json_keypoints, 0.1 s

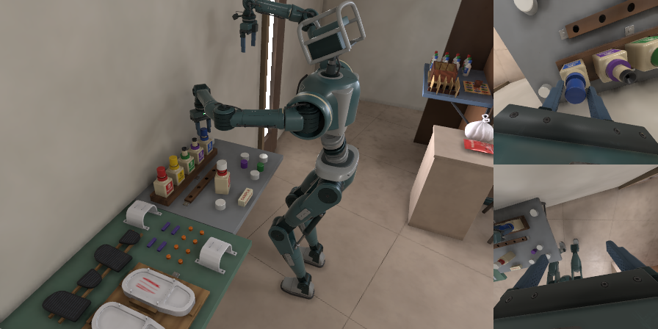R 505 -237 463, 0 0 -100, 0 -100 0, 110. L 568 138 148, -1 0 -100, 51 86 0, 44. Base. Camera -225 1368 985, 34 -74 -58, -91 -42 1
{"right": {"points": [505.2, -237.1, 583.2, 505.3, -172.0, 463.2, 505.3, -302.0, 463.2]}, "left": {"points": [568.4, 138.1, 267.7, 584.0, 166.2, 147.7, 551.5, 110.7, 147.7]}, "base": [0.0, 0.0, 0.000]}

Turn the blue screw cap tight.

{"right": {"points": [505.2, -237.3, 582.8, 505.3, -172.3, 462.8, 505.2, -302.3, 462.8]}, "left": {"points": [567.4, 137.4, 267.7, 568.0, 169.1, 147.5, 566.0, 104.8, 147.8]}, "base": [0.1, 0.0, 0.000]}
